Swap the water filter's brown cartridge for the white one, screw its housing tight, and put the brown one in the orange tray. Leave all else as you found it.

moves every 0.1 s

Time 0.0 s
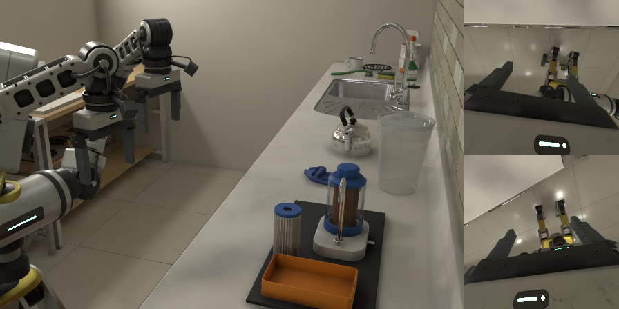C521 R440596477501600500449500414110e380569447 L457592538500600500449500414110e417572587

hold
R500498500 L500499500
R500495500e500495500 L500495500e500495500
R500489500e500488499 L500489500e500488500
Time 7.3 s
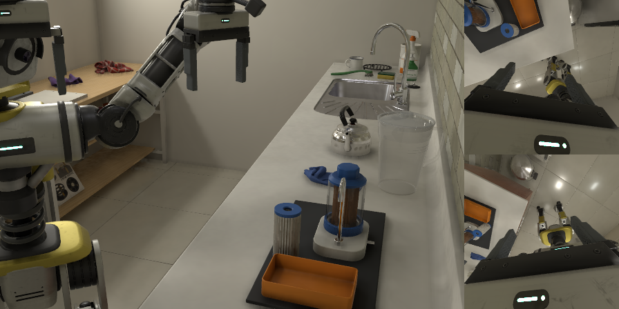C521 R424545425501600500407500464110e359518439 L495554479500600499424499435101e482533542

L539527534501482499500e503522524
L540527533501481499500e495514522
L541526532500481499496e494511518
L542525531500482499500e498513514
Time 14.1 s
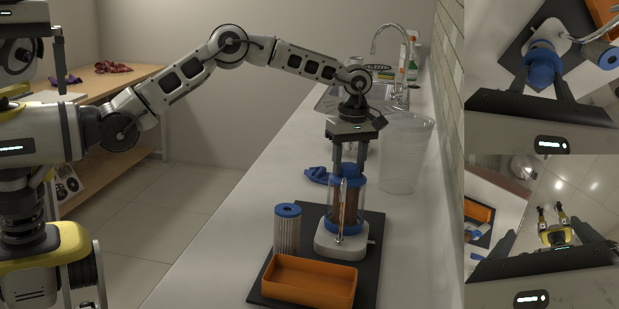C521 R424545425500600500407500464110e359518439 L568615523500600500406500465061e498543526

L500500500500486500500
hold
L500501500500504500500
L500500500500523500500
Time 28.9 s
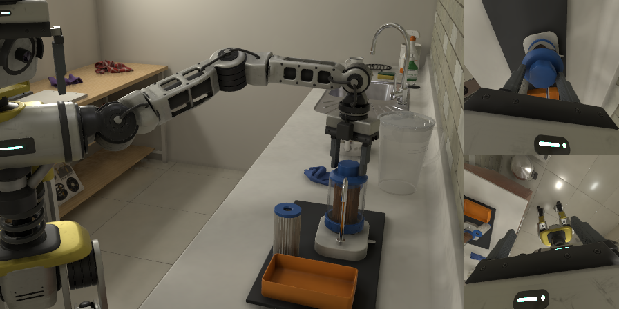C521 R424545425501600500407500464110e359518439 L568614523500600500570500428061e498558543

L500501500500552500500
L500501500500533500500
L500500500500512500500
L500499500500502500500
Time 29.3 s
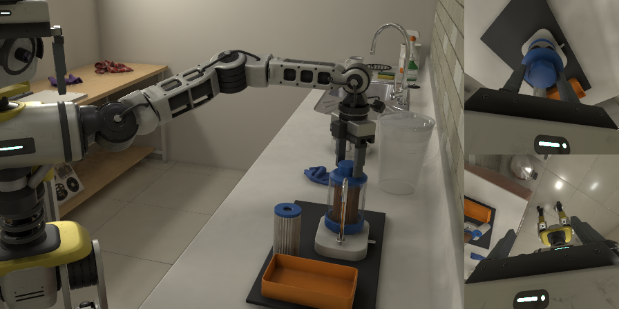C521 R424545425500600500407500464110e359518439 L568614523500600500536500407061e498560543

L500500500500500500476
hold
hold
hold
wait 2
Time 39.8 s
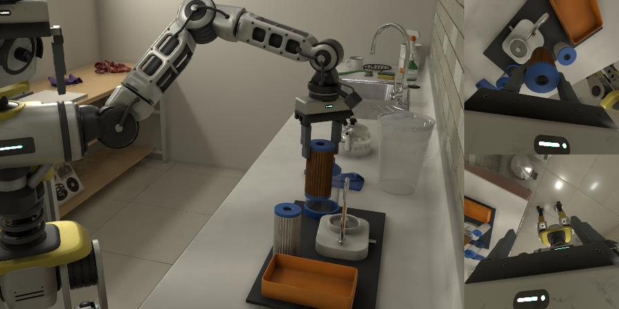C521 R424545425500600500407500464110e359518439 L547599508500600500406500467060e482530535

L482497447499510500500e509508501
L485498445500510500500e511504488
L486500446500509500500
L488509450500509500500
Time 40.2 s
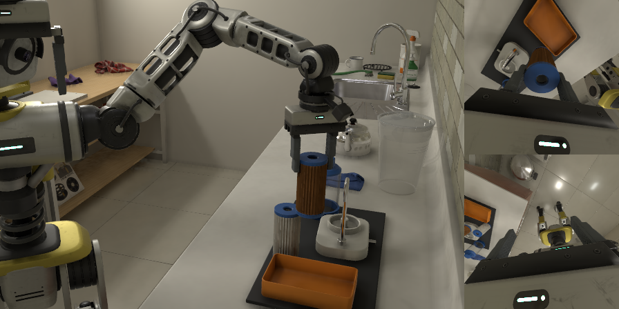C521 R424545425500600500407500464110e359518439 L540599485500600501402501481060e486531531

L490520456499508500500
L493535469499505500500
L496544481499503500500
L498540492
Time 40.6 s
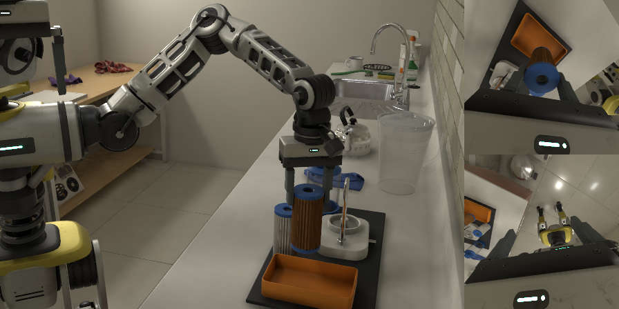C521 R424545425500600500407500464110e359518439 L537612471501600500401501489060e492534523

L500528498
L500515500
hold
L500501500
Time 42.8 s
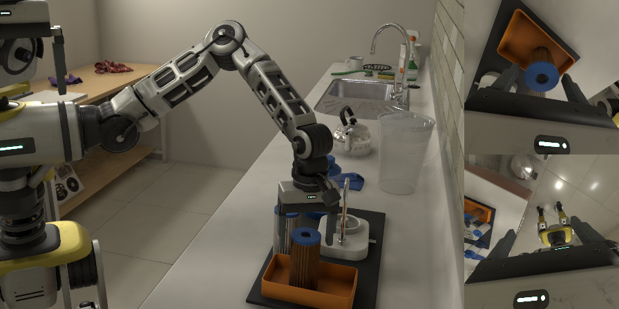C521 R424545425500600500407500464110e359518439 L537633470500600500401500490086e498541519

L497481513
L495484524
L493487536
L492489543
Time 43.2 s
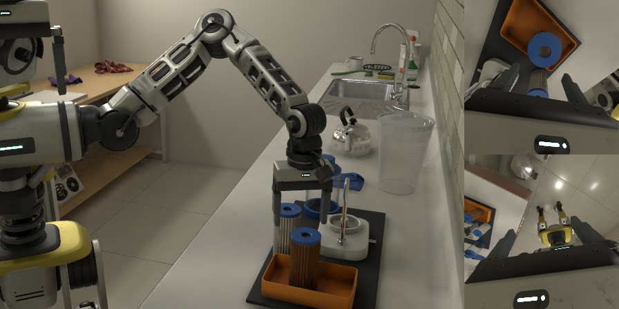C521 R424545425500600500407500464110e359518439 L534625482500600500401500490086e492536527

L491492546e478491531
L492495544e479493528
L494499534e484496519
L496502522e490498511
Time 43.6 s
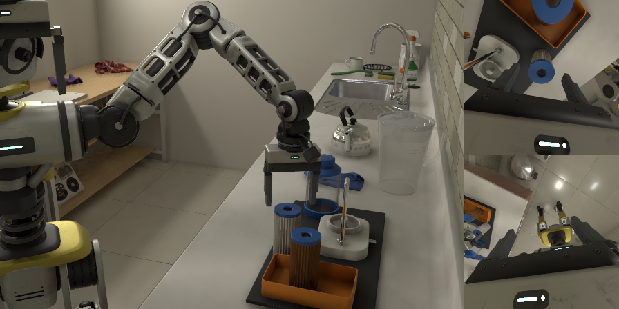C521 R424545425501600500407500464110e359518439 L531623498500600499401500490086e484533539

L498503511
L499501505
hold
L500500500
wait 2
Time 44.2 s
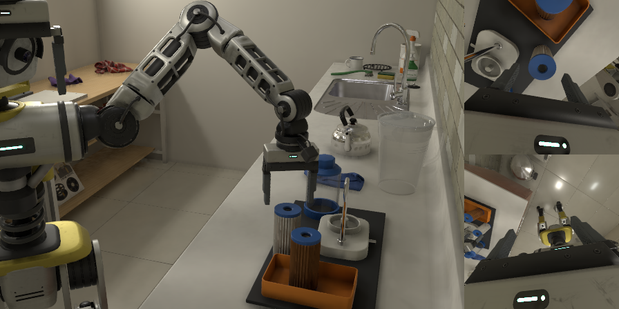C521 R424545425500600500407500464110e359518439 L531624500500600500401500490086e482533540

hold
L500511499
L500523499
L500526499
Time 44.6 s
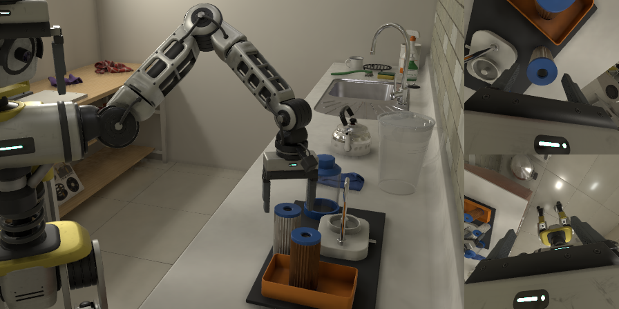C521 R424545425501600500407500464110e359518439 L531630500499600500401499490086e485534539

L500521499
L500512499500500499500
L499505500
hold
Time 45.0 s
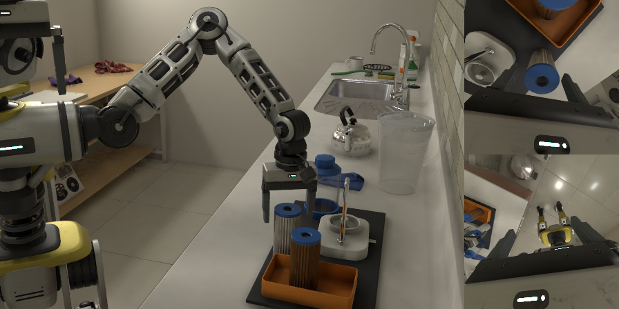C521 R424545425501600500407500464110e359518439 L531635500500600500401500490086e487536538

L500499500500500500462
hold
L500500500
hold
hold
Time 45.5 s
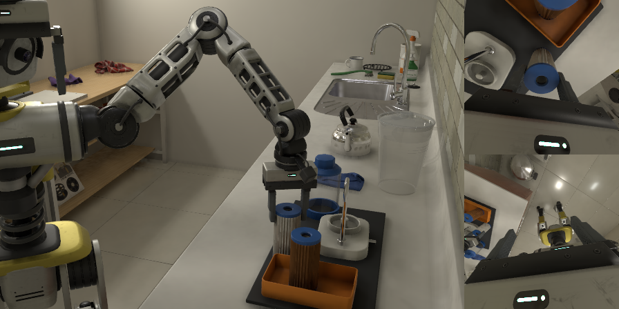C521 R424545425501600500407500464110e359518439 L531634500500600500401500490059e487536538

hold
L502491501
L506481504
L517475510
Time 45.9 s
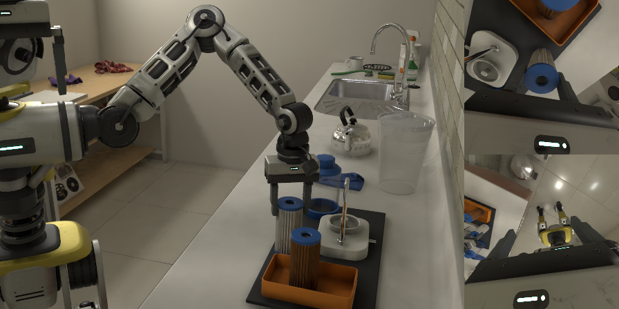C521 R424545425500600500407500464110e359518439 L533629501500600500401500490059e486535538

L528475517
L537479522
L541484525e511515505
L542486526
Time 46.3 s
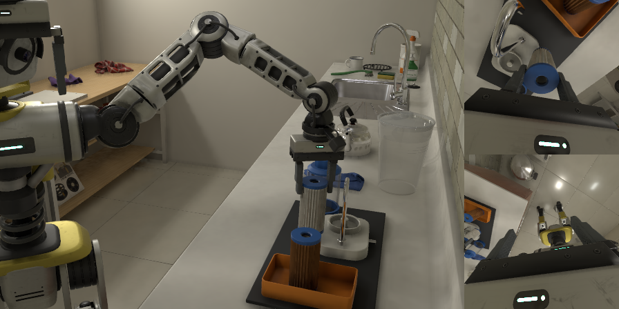C521 R424545425501600500407500464110e359518439 L548621511500600500401500490059e488539541

L542487526
L541489525
L539493523
L529499517
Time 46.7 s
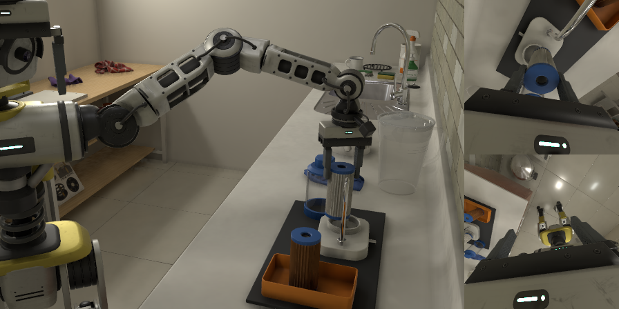C521 R424545425501600500407500464110e358518439 L565617521499600500401499490059e495547538

L517505511
L508504505
L503502502
hold
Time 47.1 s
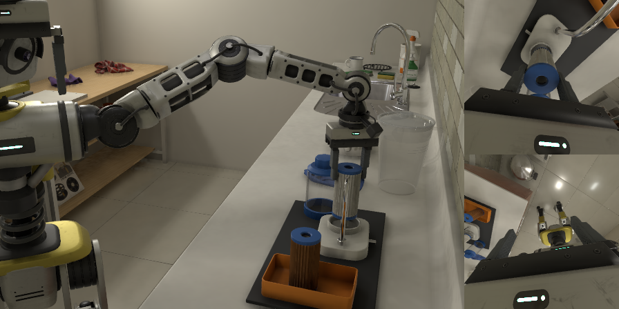C521 R424545425501600500407500464110e358518439 L568619523500600500401500490059e498551537

hold
L500499500
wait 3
L500506500
L500512500
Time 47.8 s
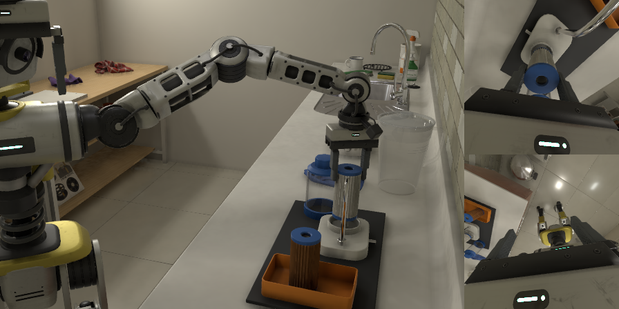C521 R424545425501600500407500464110e359518439 L568620523500600500401500490059e498552537

L500515499
L500514500
L499514500
L500512500
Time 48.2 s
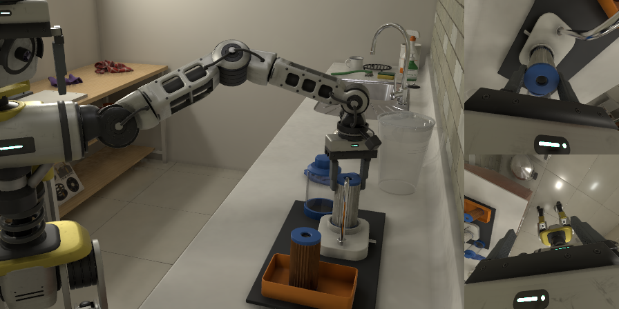C521 R424545425500600500407500464110e359518439 L568627523501600500401501490059e499554537

L500507500
hold
hold
L500502500500500501527
hold
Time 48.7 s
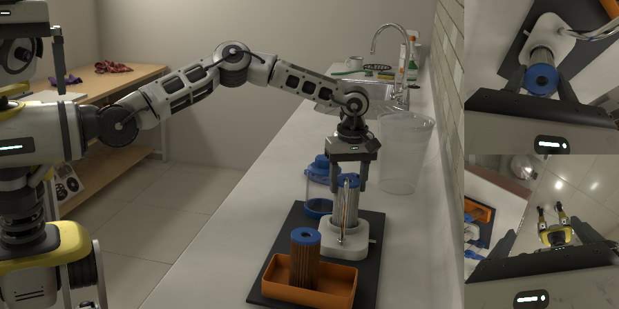C521 R424545425501600500407500464110e359518439 L568627523500600500401500490059e500555537

hold
hold
L500498500
L500491501
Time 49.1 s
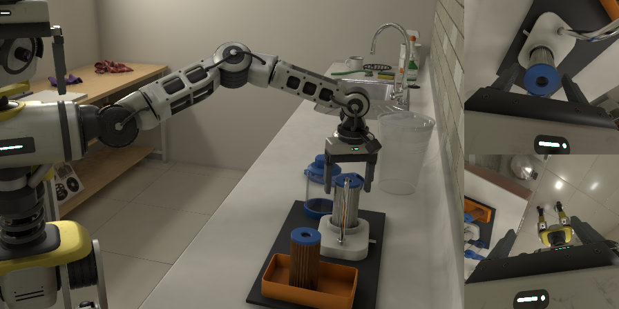C521 R424545425501600500407500464110e359518439 L568628523500600500401500490086e500555537

L499483504
L496479515
L492480527
L489483539
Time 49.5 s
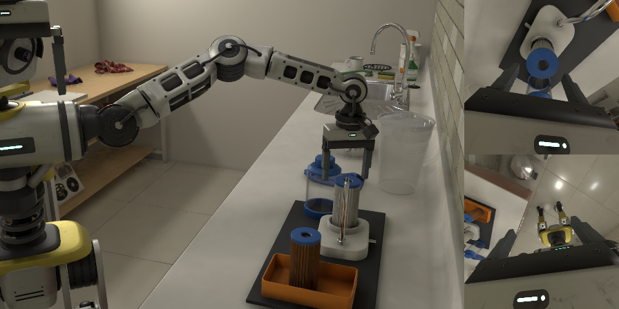C521 R424545425500600500407500464110e359518439 L567620529500600500401500490086e497551539

L488486546
L488488548e484496520
L489490545e486500518
L491495536
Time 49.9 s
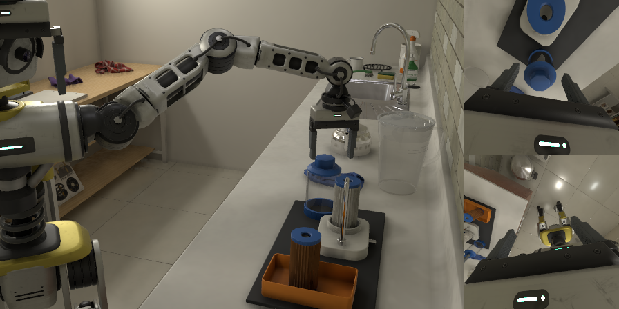C521 R424545425501600500407500464110e359518439 L562615548500600499401500490086e490549547

L494500524
L497501512
L498500505
hold
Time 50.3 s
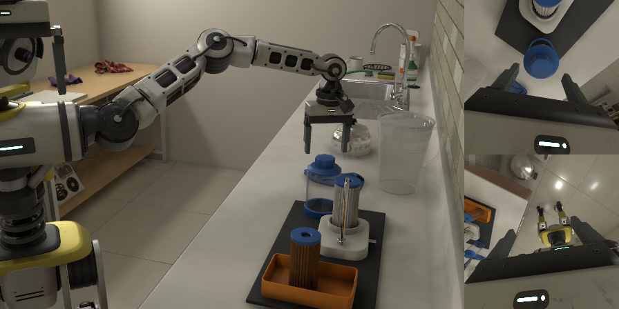C521 R424545425500600500407500464110e359518439 L560615555500600500401500490086e489549550

L500500500
hold
hold
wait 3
L500500499
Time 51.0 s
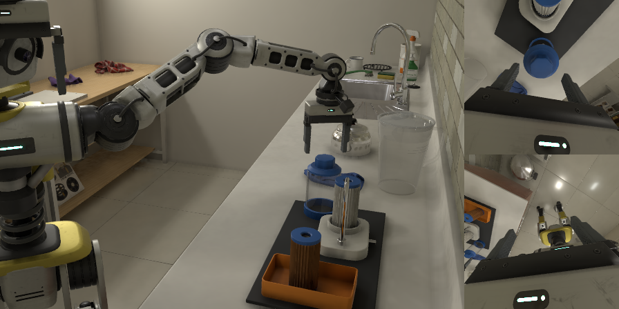C521 R424545425500600500407500464110e359518439 L560615555500600500401500490086e489549549

hold
hold
hold
L500510500
L500519500500500499500
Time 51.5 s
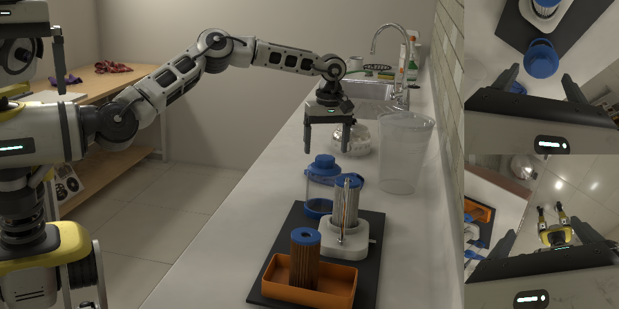C521 R424545425501600500407500464110e359518439 L560616555500600500401500490086e489549550

L500522500
L500517501
L500510500
hold
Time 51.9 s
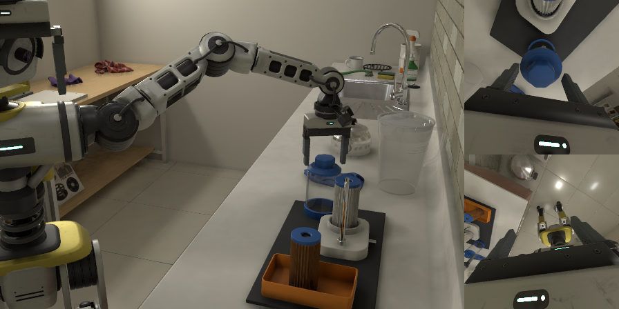C521 R424545425501600500407500464110e359518439 L560623555500600500401500490086e489551550

hold
L500500500500500500460
L500500500500500500460
L500500500500500500466
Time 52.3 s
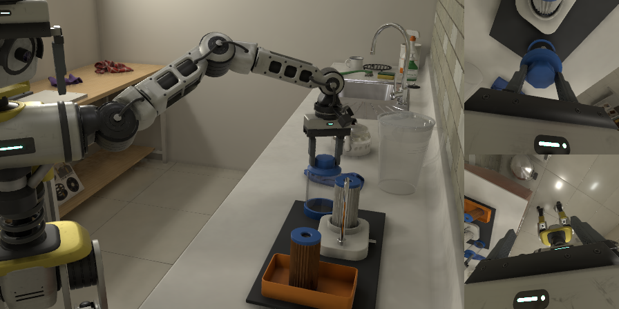C521 R424545425501600500407500464110e359518439 L560623555501600500401501490048e489551550

hold
hold
hold
L500488500
L500474500
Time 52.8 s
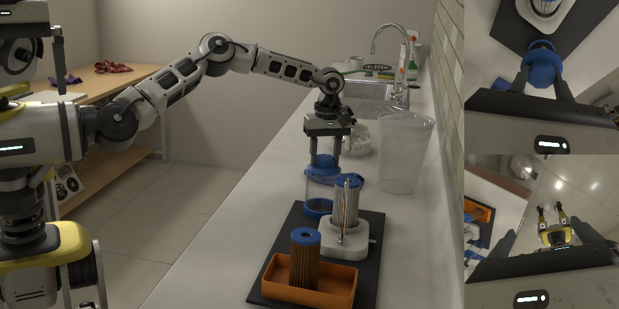C521 R424545425500600500407500464110e359518439 L560622555500600500401500490048e489551550

L500459501
L499450500
L500447499
L501448497500499500500
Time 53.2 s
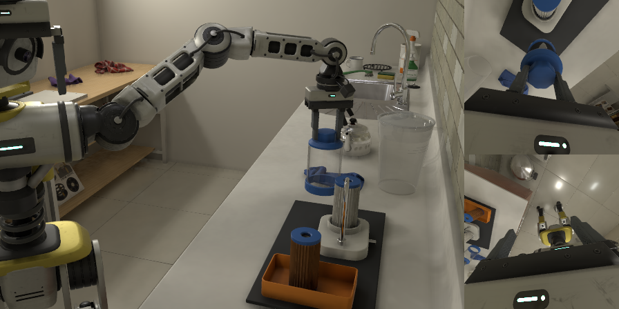C521 R424545425500600500407500464110e359518439 L560602555500600500401500490048e488545547

L503452490500495500500
L505457481500491500500
L508468471500488500500
L509479465500485500500
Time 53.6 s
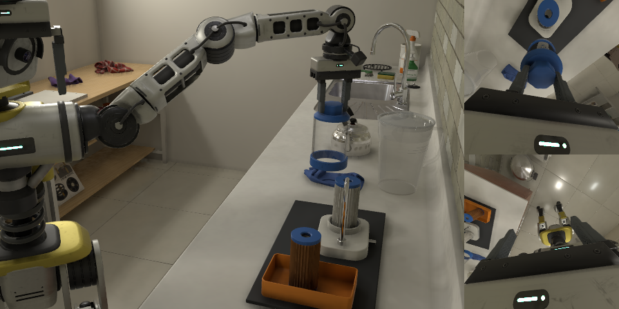C521 R424545425500600500407500464110e359518439 L561586549500600500402500481048e491541539

L510488462500483500500
L511493461500482500500
L511497461499483500500
L510500464499484500500
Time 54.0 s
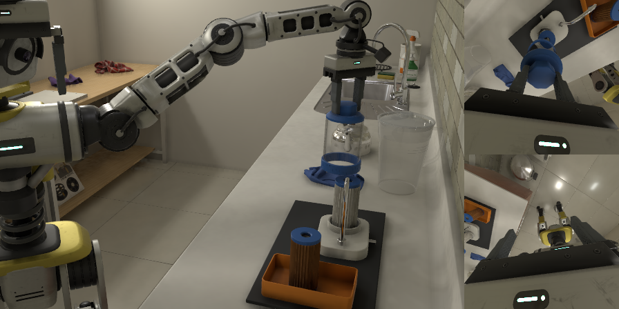C521 R424545425500600500407500464110e359518439 L566581533500600501410500457048e496541528

L506504474500488500500
L503507484500493500500
L502505492
L501502497500499499500
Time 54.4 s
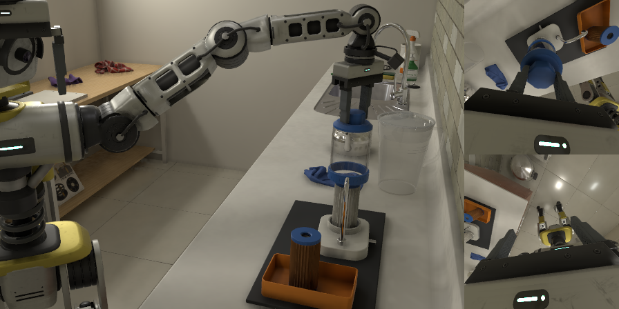C521 R424545425500600500407500464110e359518439 L568583523500600500417500444048e498542523

hold
L499499501500500500500
hold
L500500500
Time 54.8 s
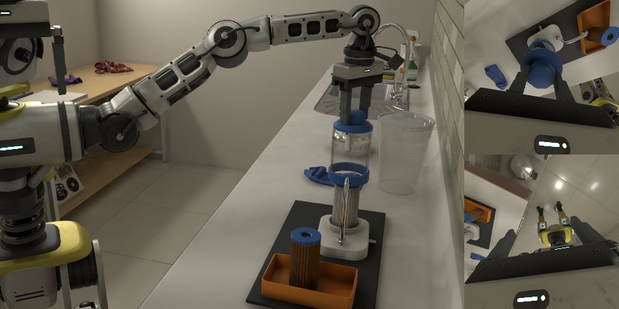C521 R424545425500600500407500464110e359518439 L568584523500600500418500443048e497541523

L500502500
L500511500
L499523500
L499535500
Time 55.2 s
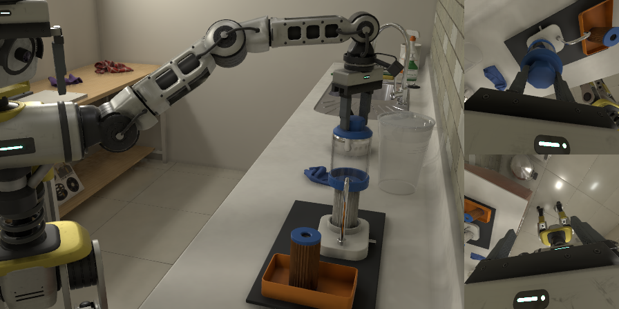C521 R424545425500600500407500464110e359518439 L568589523500600500418500443048e497541525

L500541500
L500542500
L499540500
L499530500
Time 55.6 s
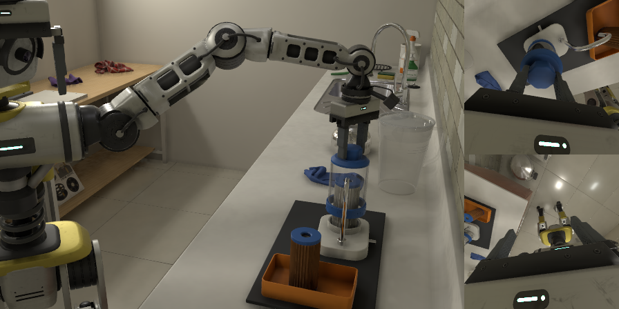C521 R424545425500600500407500464110e359518439 L568606523500600500418500443048e497543529

L499521500
L500514500
L500511500
L500506500
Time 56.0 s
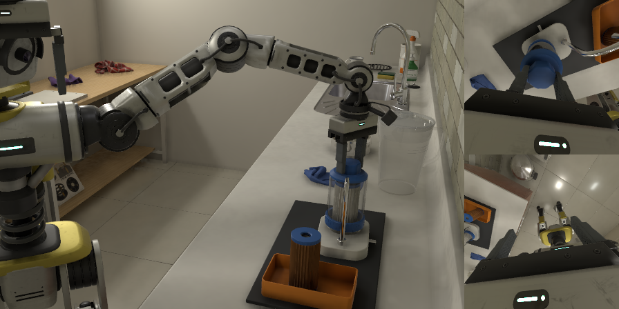C521 R424545425500600500407500464110e359518439 L568614523500600500418500443048e498545530

hold
L499502499
hold
L499502499500503500500
L499502500500522500500
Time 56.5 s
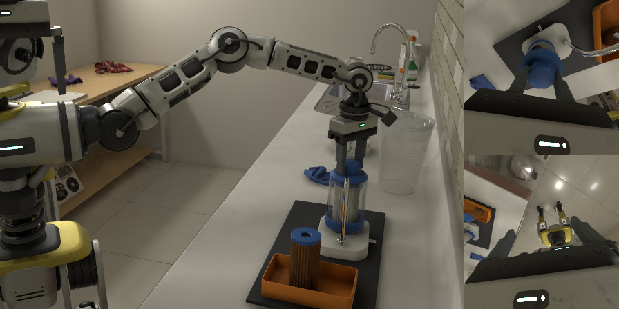C521 R424545425501600500407500464110e359518439 L568614523500600500417500444048e498545530

L499501500500542500500
L499501500500552500500e500509513
L499501500500555500500
L499501500500555500500
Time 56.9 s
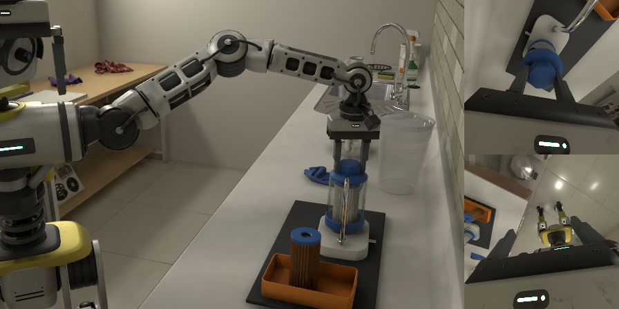C521 R424545425500600500407500464110e359518439 L568614523500600500400500510048e498548534

L499501500500554500500
L500501501500554500500
L500501501500554500500
L500501501500554500500
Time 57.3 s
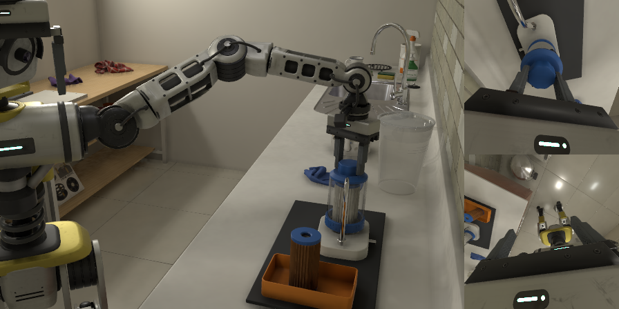C521 R424545425501600500407500464110e359518439 L568614523500600500437500578048e498552538

L500500501500554500500
L500500501500554500500
L500500501500554500500
L501500501500554500500
